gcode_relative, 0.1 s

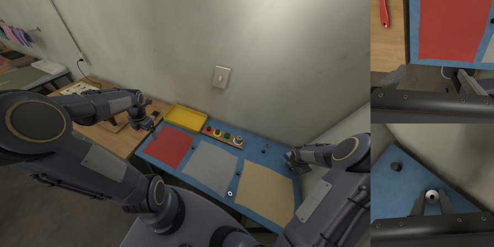R 560 -367 857, 29 -31 -91, -74 -67 0, 27. L 282 395 1027, 0 0 -100, 0 -100 0, 110. Base. Camera 41 37 1541, 58 31 -76, 47 -88 0

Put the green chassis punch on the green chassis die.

T1 G91 G1 X0.6 Y2.1 Z6.4 A0.0 B0.0 C0.0 S0.2
